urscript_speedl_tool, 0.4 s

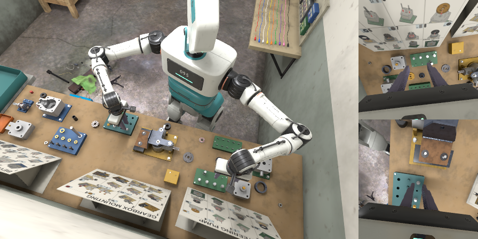R -284 1005 496, 0 100 0, -26 1 -96, 26. L 215 878 183, 0 100 0, -96 0 27, 60. Base. Camera 1090, 2 88 47, 100 -2 0

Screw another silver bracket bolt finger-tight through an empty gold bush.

speedl(in_tool([0.000, 0.000, 0.024, 0.00, 0.00, 0.00]), a=5) # right
rq_move(203) # right
speedl(in_tool([0.000, 0.000, 0.000, 0.00, 0.00, 0.00]), a=5) # left
rq_move(136) # left
set_base([0.000, 0.000, 0.000])
